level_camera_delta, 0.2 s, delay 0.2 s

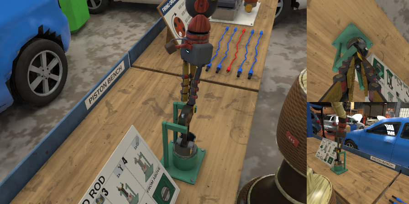R 86 523 628, -8 98 -18, 39 -13 -91, 12. Base. Camera 814, -3 65 76, 100 5 0

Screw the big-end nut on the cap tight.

R500501500498514497515 B500500500
